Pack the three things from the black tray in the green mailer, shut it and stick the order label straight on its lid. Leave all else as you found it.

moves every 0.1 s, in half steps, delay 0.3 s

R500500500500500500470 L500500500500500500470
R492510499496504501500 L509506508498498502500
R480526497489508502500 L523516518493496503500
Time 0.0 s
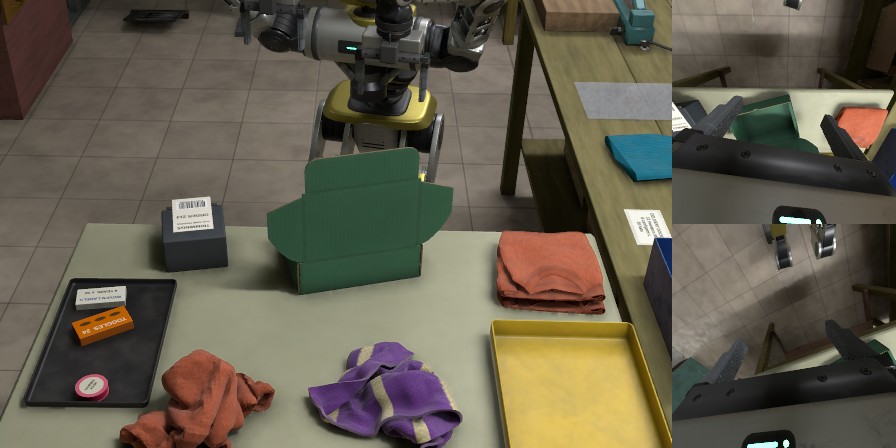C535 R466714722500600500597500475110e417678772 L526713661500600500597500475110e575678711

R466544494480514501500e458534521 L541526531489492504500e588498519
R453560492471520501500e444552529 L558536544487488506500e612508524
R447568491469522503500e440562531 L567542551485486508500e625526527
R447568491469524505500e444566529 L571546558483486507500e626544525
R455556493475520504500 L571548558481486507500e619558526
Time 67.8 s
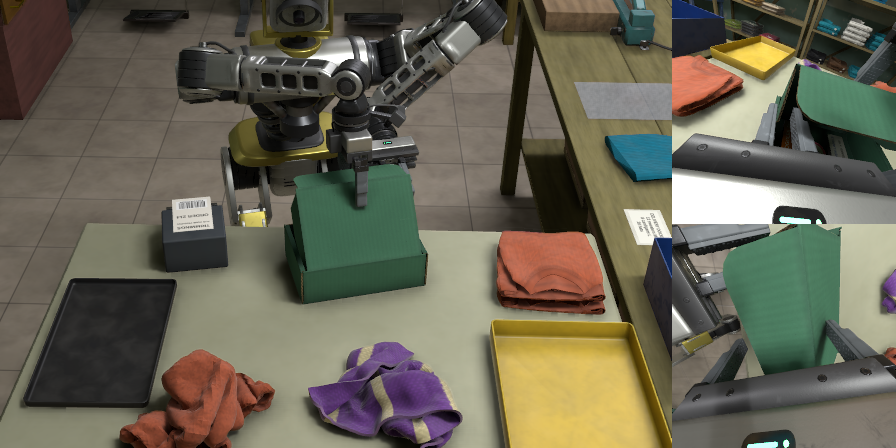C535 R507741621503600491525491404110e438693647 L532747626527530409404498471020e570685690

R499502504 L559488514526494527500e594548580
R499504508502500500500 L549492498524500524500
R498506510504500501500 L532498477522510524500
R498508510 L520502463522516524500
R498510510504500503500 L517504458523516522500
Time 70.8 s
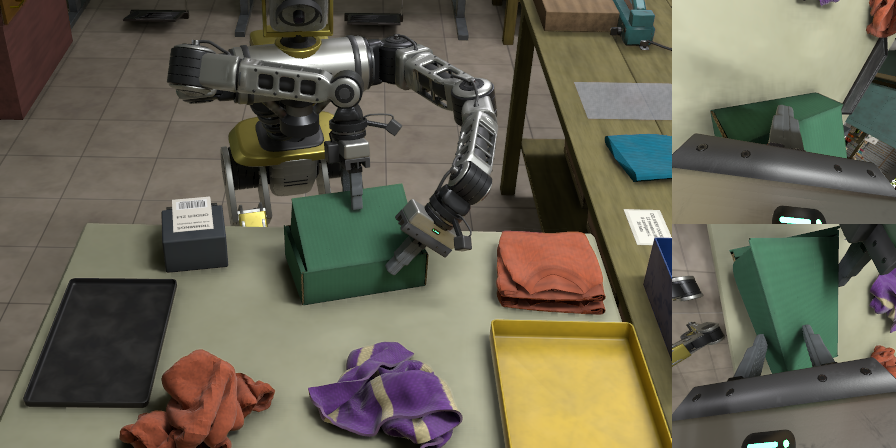C535 R508749621507596473525472407051e433692647 L524766591438577484424436487000e569722672

R501512496479500494500
R500514500483500495500
R499518504484500497500
R497522506484500497500
R497524506486500498500
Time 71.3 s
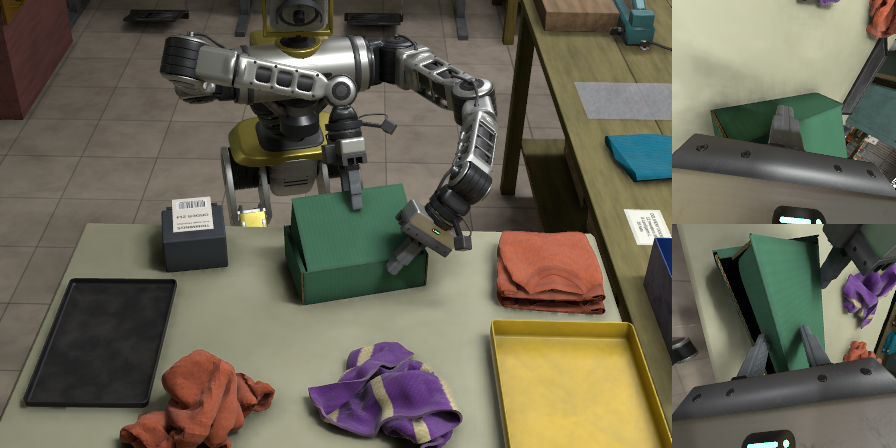C535 R508750620513588453522452415045e430689649 L524766591438577484424436487000e569722672

R498520510500500500515
R496516513521500506500
R495510517533500507516
R492512523537500510500
R494506521527500508500
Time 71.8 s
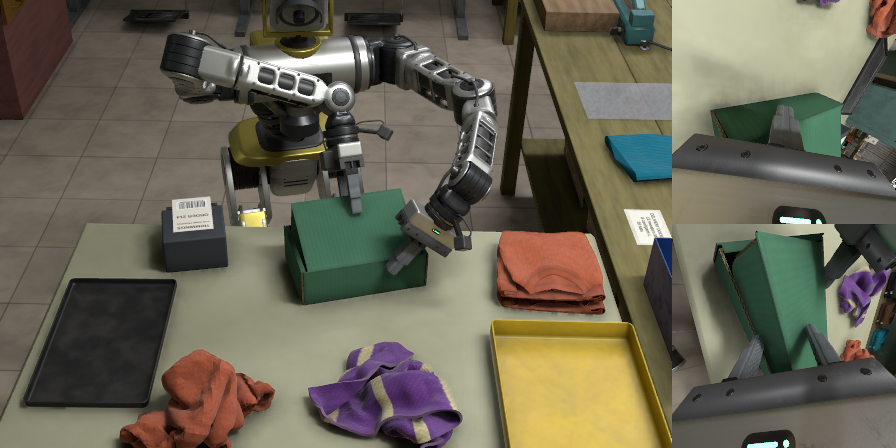C535 R508755622514585450522448417061e430689649 L524766591438577484424436487000e569722672

hold
R499504506506500501500
R501504504
hold
R499508506 L506494501
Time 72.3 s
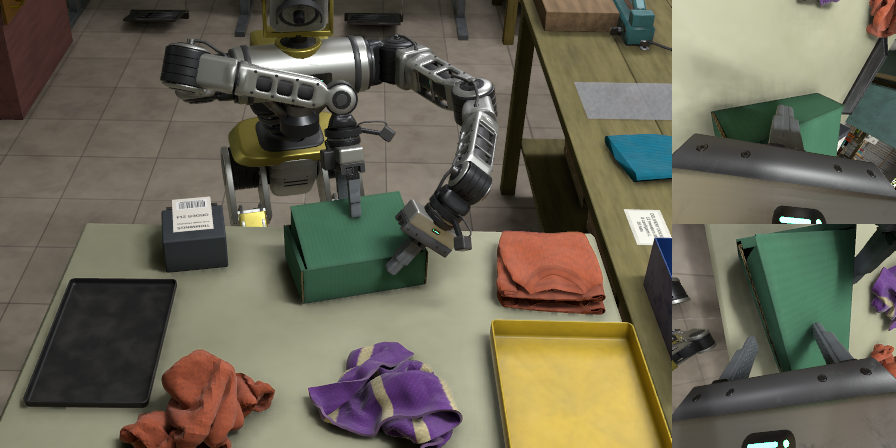C535 R506756625509594466524465409077e430692647 L524766591438577484424436487000e569722672

R499514506e504498503 L518482503
R499522506 L532468503
R499528506 L540458505
R499534506 L540460505
R499534504 L532466503
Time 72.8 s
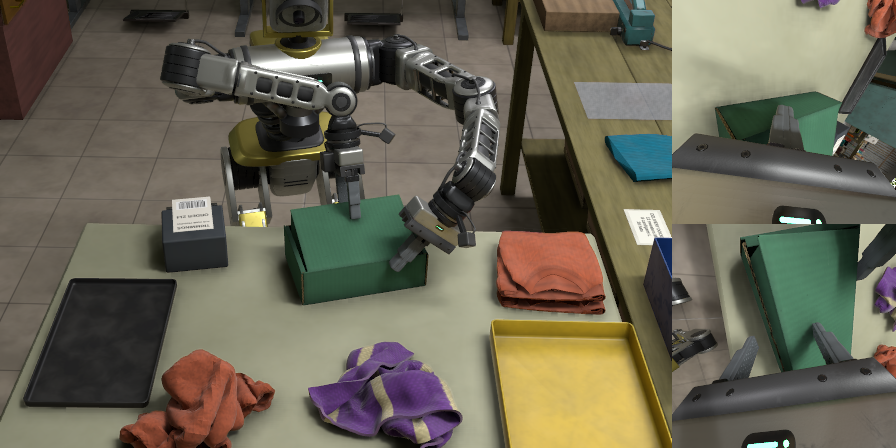C535 R506758626509594467524465409077e431691648 L528762592438577484424436487000e570720672

R500532502 L520480501
R500528502
R500518500
R500512502 L500500500
hold
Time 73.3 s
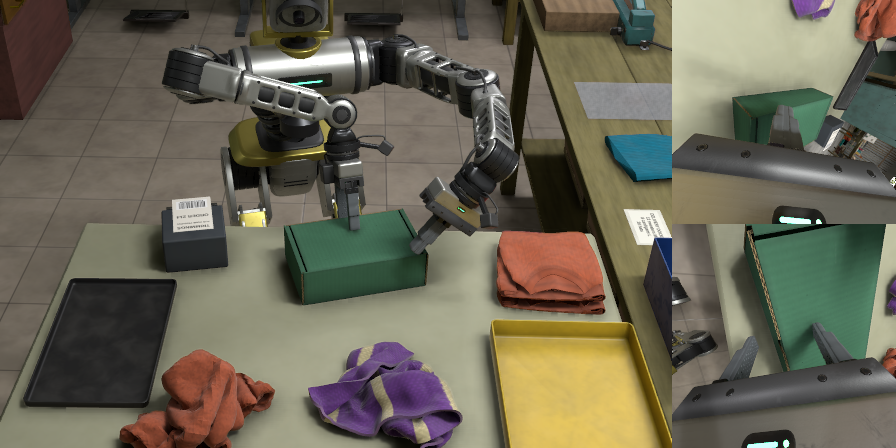C535 R506765627509594467524466409077e432694646 L535755593438576484424436487000e571718673

hold
hold
R491492503 L516490503501496496500
R481470503504500503461 L535480508504492490500
R471440501498498500500 L554466515505488485500
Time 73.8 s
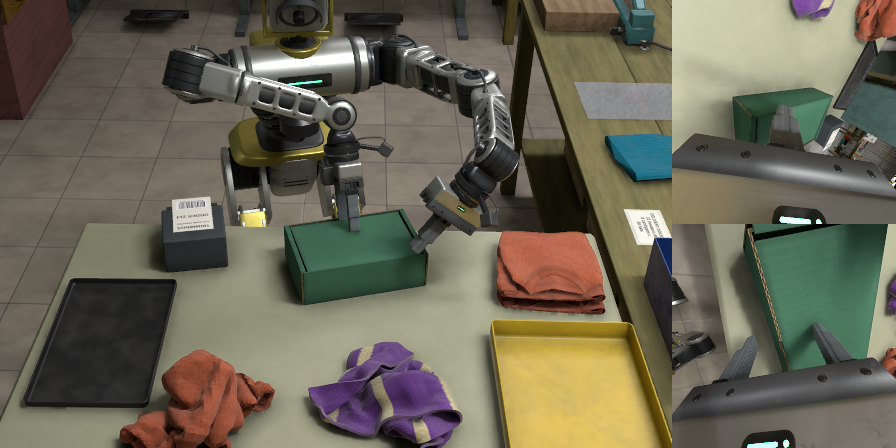C535 R506766627509593465524464410077e432694646 L535755593438577484424436487000e571718673

R464428498492496497500 L567462521505484481534e522452526
R462442488485492491500 L582466532506482477500e534454540
R465466478477490490500 L588476543506482475500e543460548
R468478472473488490500 L591490551508480475500
R470482473472486487500 L590496555508480475500
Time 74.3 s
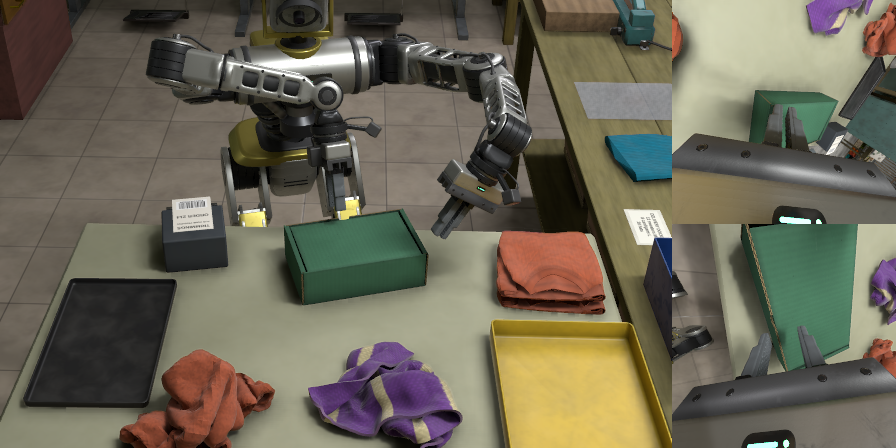C535 R498753626513591461526459412038e420688649 L550747598452585480418448476034e577708680

R470482473472486487500 L588498557508480475500
R468482474472488487500 L586498559508482477500
R470482475472488487500e441508517 L588498559508482477500
R470482475472486487500 L590498559508482475500
R470480475472486487500 L588496559506480475500
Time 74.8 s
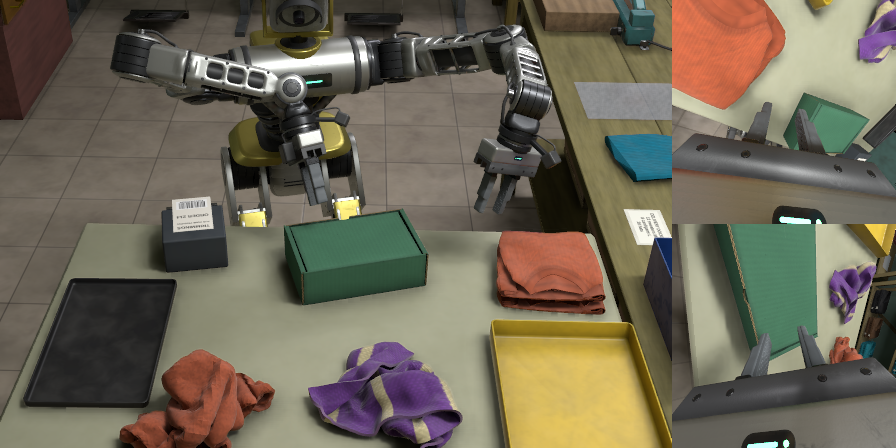C535 R491748619527578444529438427038e407688652 L572745611474594480415468459034e586702692

R470480475472488487500 L586496559506480475500
R471482477474488488500 L580496556508482477500
R475486482477490490500 L571498548507486481500
R480488487481492493500 L555498537505488485500
R487490490487494496500 L538498527504492488500
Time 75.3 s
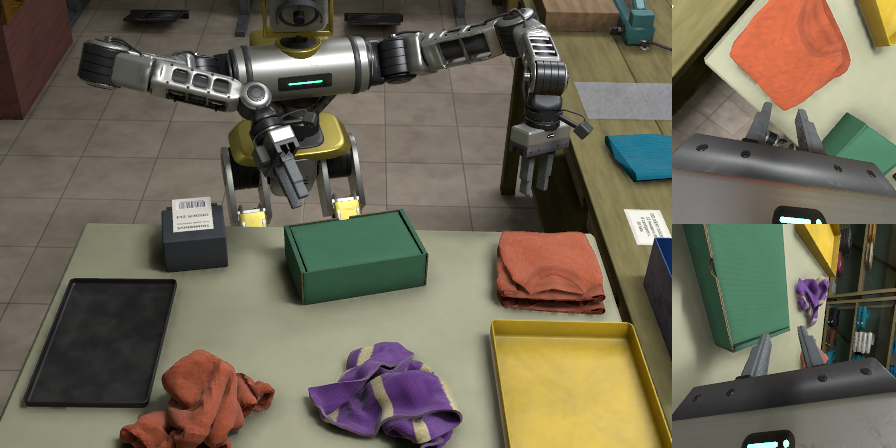C535 R483742613543557430528418450038e390694656 L595744627499599483419490442034e595699706

R493496495 L518500513
L506500503
hold
hold
B500500499
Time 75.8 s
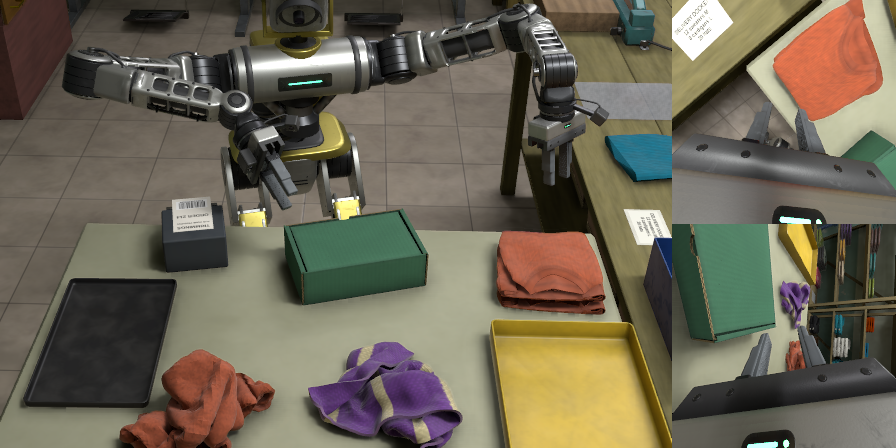C535 R479740610550546426526411462038e381701659 L606744634511599487423500436034e597699713

B496500492
B488500478
L498498500 B479501462
R496498501 L496496499 B472501448
B467502438
L498500500 B464502432
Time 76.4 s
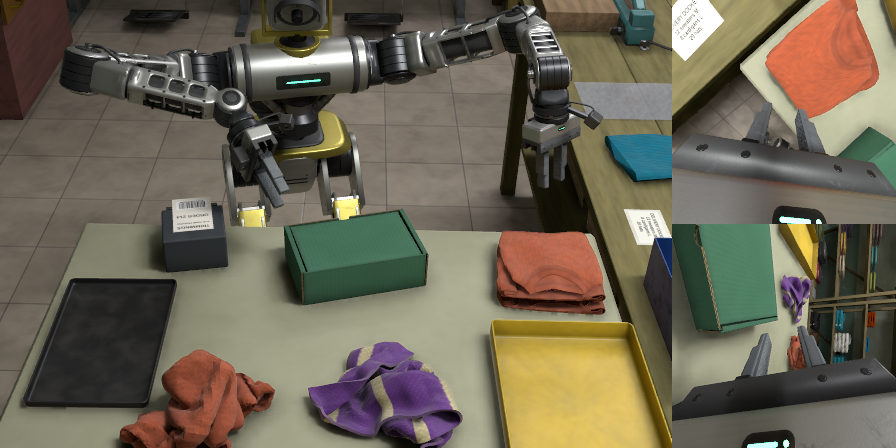C535 R473740613546546424524411461038e379701663 L601744632510599487420500440034e596700711

R500500502 B463503429
L500500500 B464502431
B467502437
B472501447
B479501460
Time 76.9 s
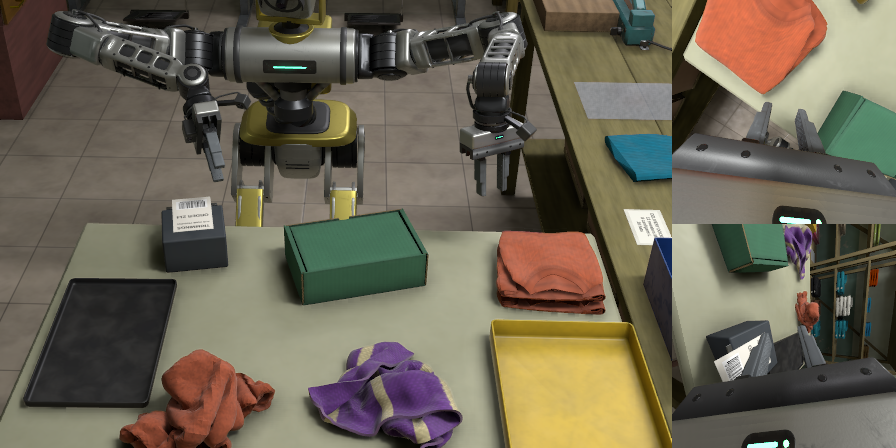C535 R438740639525546415513411456038e360701715 L566744623506599485407500463034e582699700

B487501475
R503502496 L502502500
R505502497500500500500 L504502501
hold
hold
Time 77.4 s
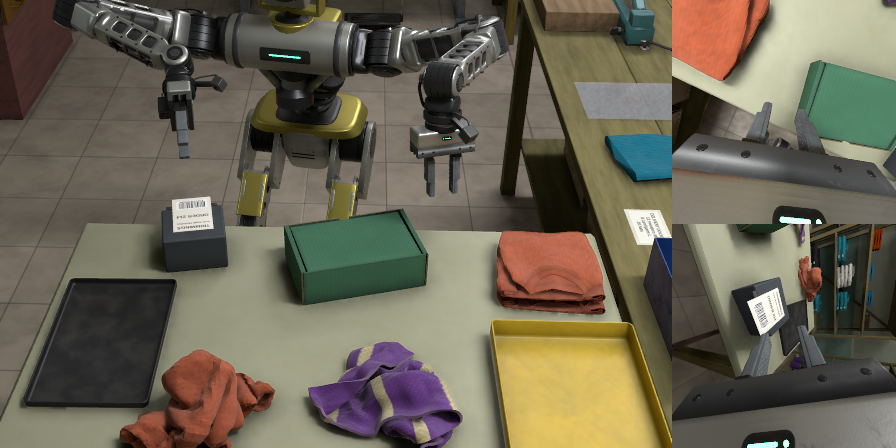C535 R424740655513546412507411455038e357701740 L549743622504599484403500475034e575699696

hold
hold
R503518496
R503536494
R504558490500498500500
R506570487
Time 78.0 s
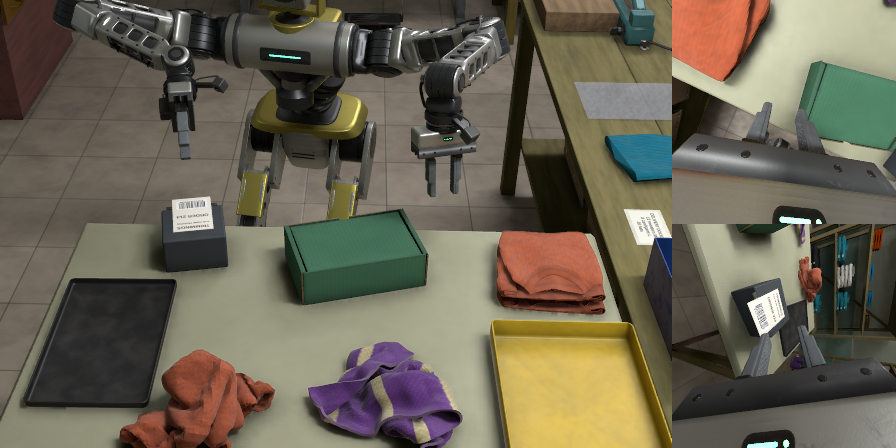C535 R425740654514546412507411455038e357701739 L550744622504599484403500475034e576699697

R507572481e506536464
R506562477e510532465
R505540468e513518470
R505518460
R506506461
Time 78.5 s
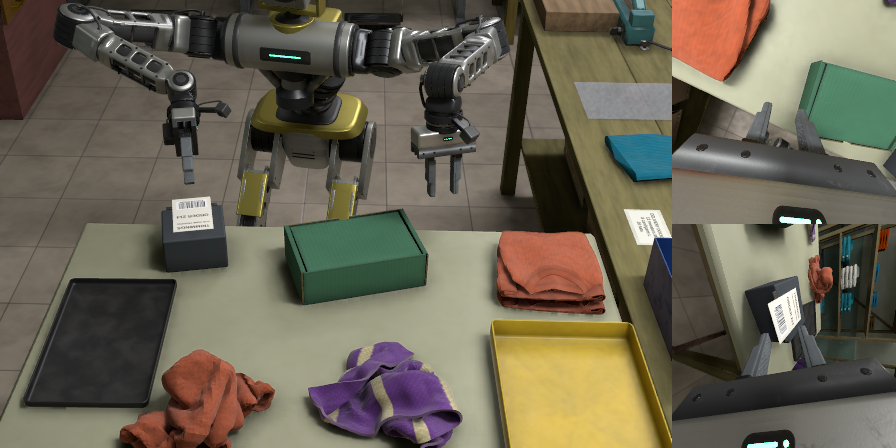C535 R426755651514546412508411455038e358709732 L550744622504599484403500475034e576700697

R507502469
R503500482
hold
hold
R500500500500500500462
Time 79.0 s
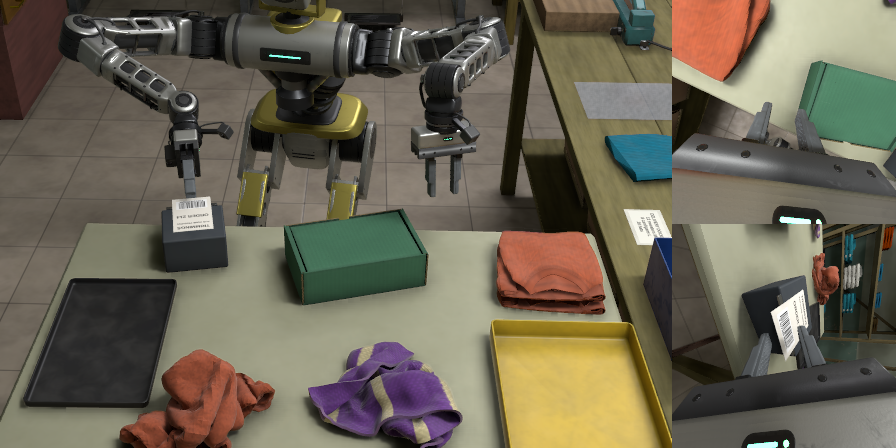C535 R428761641514546412508411455038e361712725 L550744622504599484403500475034e575700697

hold
hold
hold
hold
hold
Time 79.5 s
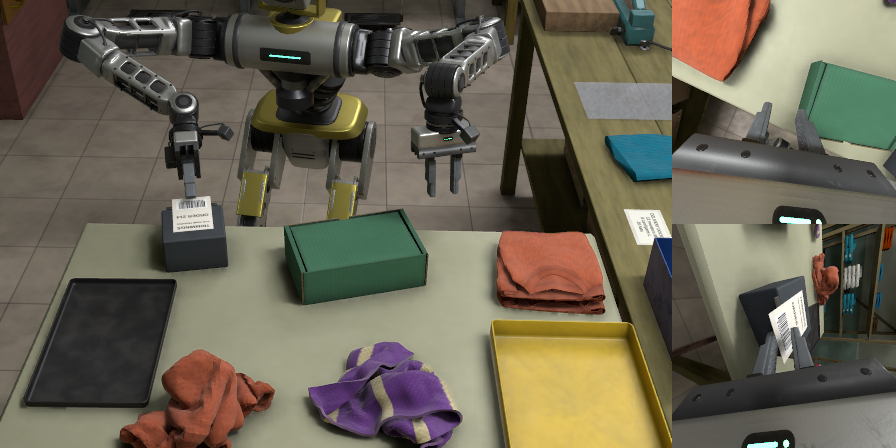C535 R428759640515544411508410456001e362711725 L550743622504599484403500475034e575699697

hold
R500494498
R501474492
R502452486502500500500e512460504
R502444488
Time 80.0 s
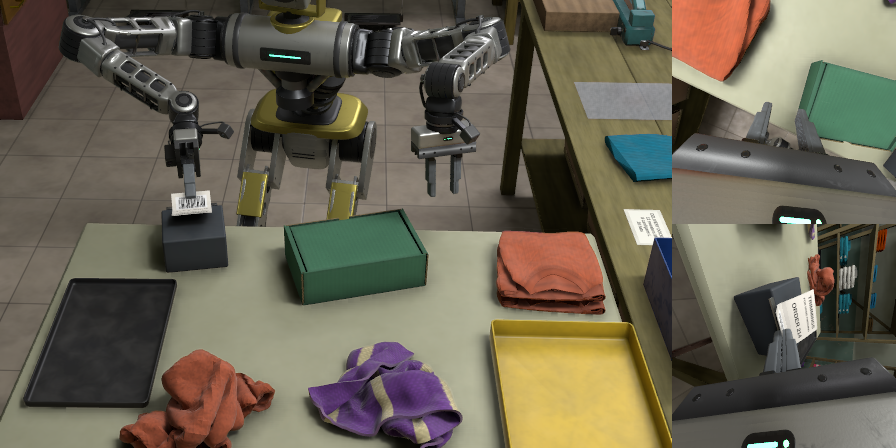C535 R428759640515543411507410457000e362712725 L550744622504599484403500475034e575700697

R500436498
R507432507
R538444500498498500500e525462494
R573464488498496500500e549470461
R596486473496496499500e565482440
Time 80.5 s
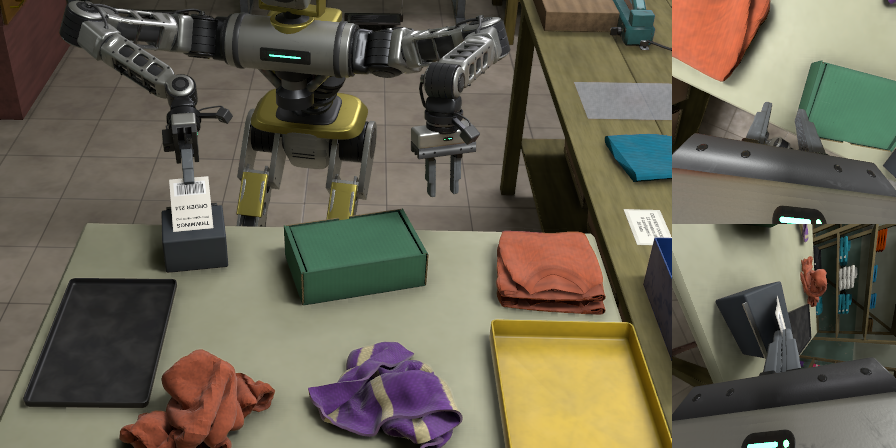C535 R428747638515545412507411455000e363703727 L550744622504599484403500475034e575699697

R603500468496496499500e576494431
R605504467496496499500e580502434
R603502466496496499500e583506441
R603502466494496499500e586508447
R603504466494494499500e587512453
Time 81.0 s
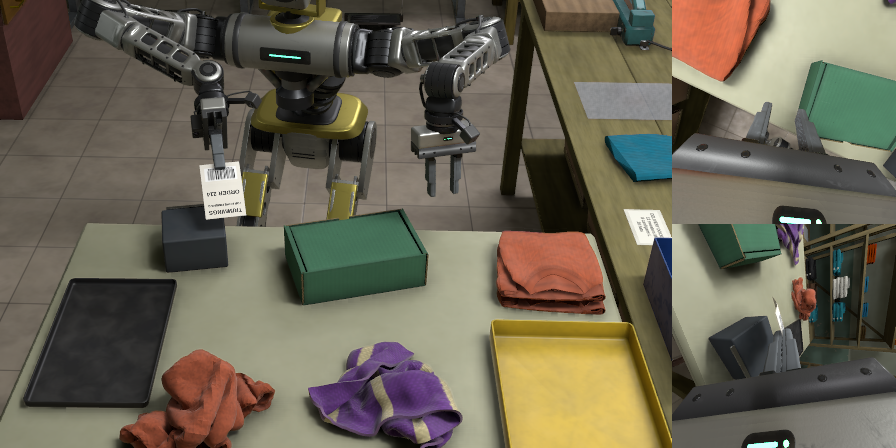C535 R450739633518543412509410458000e381697713 L550744622504599484403500475034e575700697

R605504467496494497500e590516458
R605504467496496497500e591518466
R603506466496496499500e596522471
R601510466496496499500e597528477
R595512467
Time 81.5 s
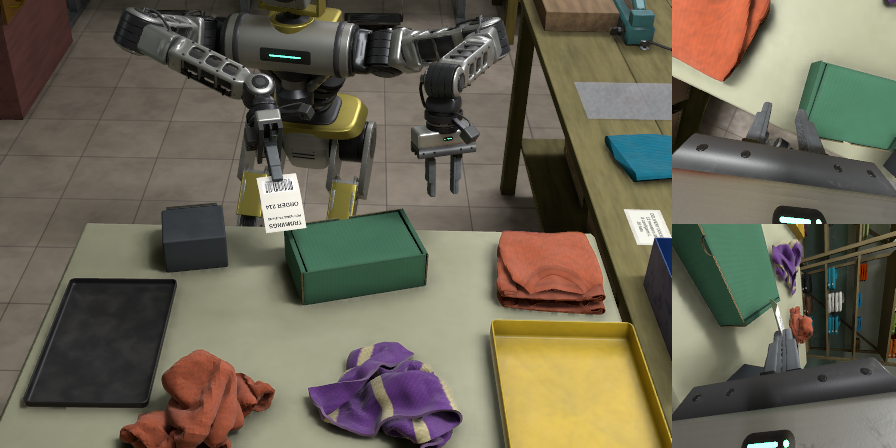C535 R478740624522540411509408461000e405700701 L550743622504599484403500475034e576699697

R586512472
R566510478
R545506485
R522502491
hold
